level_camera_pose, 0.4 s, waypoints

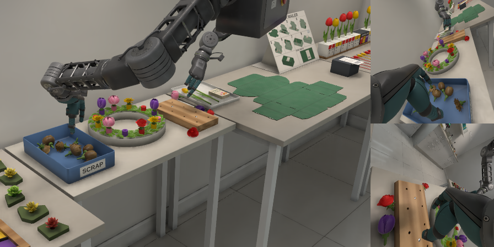R 51 749 1914, -42 91 4, -3 3 -100, 41, tips 15 9 125, 15 85 126, 6 44 74, -10 40 66. L -322 699 1450, 0 100 1, -13 1 -99, 48, tips 15 -4 124, 15 -89 125, 6 -44 74, -10 -40 66. Base. Camera 866, 2 43 90, 100 -4 0
R513687728458591504497503400041t500500500i500500500m500500500r500500500 L420675613500600501487501401048t500500500i500500500m500500500r500500500 B500500500

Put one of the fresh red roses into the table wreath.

R536693730464593496513501401041m500500501 Li500499501
